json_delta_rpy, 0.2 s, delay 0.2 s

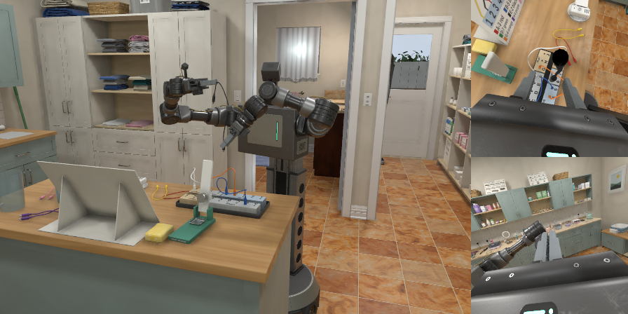R 556 11 540, -5 99 14, 100 5 0, 3. L 557 70 281, 29 -56 -78, -92 -38 -7, 54. Base. Camera 1796 1044 631, -78 -58 -25, -60 80 0

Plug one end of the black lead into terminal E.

{"right": {"grip": 0.03}, "left": {"position": {"x": 0.5, "y": -0.2, "z": -0.1}}}
